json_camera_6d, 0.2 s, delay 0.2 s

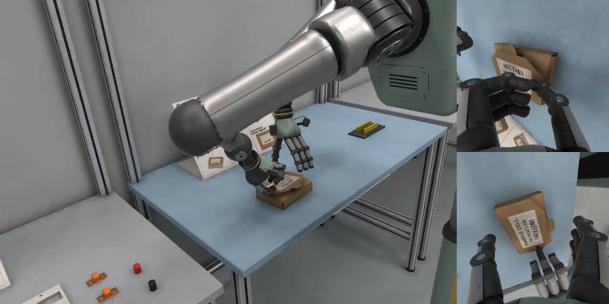R 197 33 1163, 15 97 20, 51 10 -85, 126, tips 0 -75 145, 23 74 147, 0 74 147, -23 74 147. L 137 110 1122, 48 53 70, -53 81 -26, 0, tips 0 1 145, 23 -11 108, 0 -12 109, -23 -11 109. Base. Camera 649, -9 -90 -42
{"right": {"position": [0.197, 0.033, 1.163], "rotation": [0.848, -0.228, 0.479, 0.510, 0.099, -0.855], "gripper": 0.126, "thumb": [0.000, -0.075, 0.145], "index": [0.023, 0.074, 0.147], "middle": [0.000, 0.074, 0.147], "ring": [-0.023, 0.074, 0.147]}, "left": {"position": [0.137, 0.110, 1.122], "rotation": [0.703, 0.246, -0.667, -0.526, 0.812, -0.255], "gripper": 0.000, "thumb": [0.000, 0.001, 0.145], "index": [0.023, -0.011, 0.108], "middle": [0.000, -0.012, 0.109], "ring": [-0.023, -0.011, 0.109]}, "base": [0.000, 0.000, 0.000]}

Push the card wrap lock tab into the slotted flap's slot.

{"right": {"position": [0.171, 0.040, 1.155], "rotation": [0.712, -0.291, 0.639, 0.667, -0.002, -0.745], "gripper": 0.126, "thumb": [0.000, -0.075, 0.145], "index": [0.023, 0.074, 0.147], "middle": [0.000, 0.074, 0.146], "ring": [-0.023, 0.074, 0.146]}, "left": {"position": [0.137, 0.110, 1.122], "rotation": [0.703, 0.246, -0.667, -0.526, 0.812, -0.255], "gripper": 0.001, "thumb": [0.000, 0.002, 0.146], "index": [0.023, -0.011, 0.108], "middle": [0.000, -0.012, 0.108], "ring": [-0.023, -0.011, 0.108]}, "base": [0.000, 0.000, 0.000]}
